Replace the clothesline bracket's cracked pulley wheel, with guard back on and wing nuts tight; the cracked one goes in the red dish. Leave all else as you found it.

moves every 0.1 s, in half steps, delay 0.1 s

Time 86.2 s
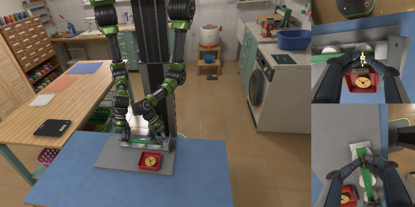C536 R435696446502600507529493596007t500487646i512511647m488511647e424639544 L481696437494600503592507461008t500513646i512488646m488488646e518637513

Rt500499500i500494500m500495500 Li500505500m500505500
Rt500507497i500496498m500495498 Li500499500m500505500
Rt500519491i500489494m500488494 Li500499500m500505500
R500500500500504500500t500528484i500481489m500481489 L502500501500502500500t500494498i500505498m500503499
R500500500500524500500t500526485i500479488m500478488 L502500501500518500500t500482492i500515494m500511494
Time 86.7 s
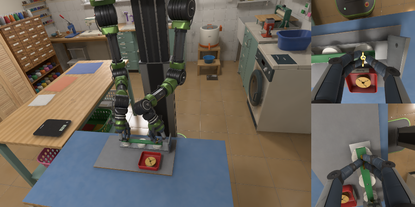C536 R435696446502600507529493596000t500492643i512506646m488508647e424639544 L481696437494600503592507461006t500514646i512489647m488492647e518637513

R499500502500550500500i500479488m500478488 L502500501500538500500t500473485i500522489m500519489
R499498502500576500500 L502500501498558499500t500474484i500524487m500522487
R499498502500592500500 L502500501500570500500m500520488
R499498502500594500500 L500498500499572502500i500525487m500520489
R498498503500588500500 L500498500499566502500
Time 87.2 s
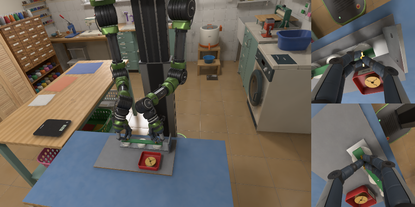C536 R434696446505600505568493573000t500493643i512505646m488509646e425639541 L481696437495600505573507432000t500507643i512490647m488495645e520638516

R498498503502568501500 L502498501499550502500t500478487
R499498502502546501500 L502498501499536502500
R499498502502526501500
Ri500481489m500476487
hold
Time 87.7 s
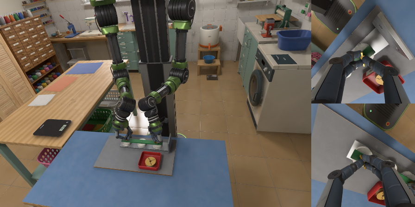C536 R434696446506600502592494540000t500493643i512505646m488510647e426638536 L481696437497600506549507413000t500507643i512490647m488495645e523639520

L500498500500502500500i500526486m500518490
hold
Rt500518490i500486492m500481490 Lt500483490i500520490m500514493
Rt500506497i500495497m500493497 Lt500494497i500507497m500505498
Rt500499500i500501500m500501500 Lt500501500i500499500m500499500
Rt500498500i500502500m500502500 Lt500502500i500498500m500498500
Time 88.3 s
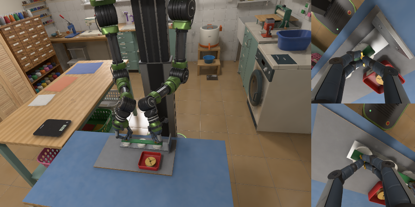C536 R434696446505600502592494539000t500493643i512505646m488510647e427638536 L481696437497600506548506412000t500507643i512489647m488495646e523639520

Rt500496500i500503500m500503500 L502500501t500504501i500497500m500497500
Rt500495501i500504500m500504500 Lt500505501i500496500m500496500
Rt500484502i500516500m500512499 Lt500517502i500487499m500485500
Rt500478502i500522500m500518499 Lt500528502i500482499m500478501
Rt500482502m500515500 Lt500523501i500485499
